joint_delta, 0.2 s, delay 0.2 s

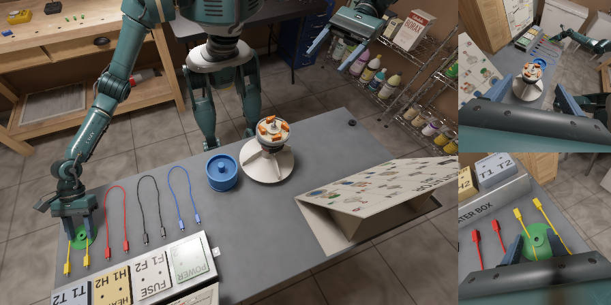R joints 13 40 17 51 -124 38 -32, 496 -655 21, 70 -20 -69, -29 -96 -1, 48. L joints 71 74 -64 124 -64 48 -33, 415 146 360, 25 -80 -55, -95 -30 0, 87. Torso joints 441. Base. Camera 792 -253 676, -53 17 -83, 35 94 -3

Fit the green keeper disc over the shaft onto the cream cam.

R498500501503500500502473
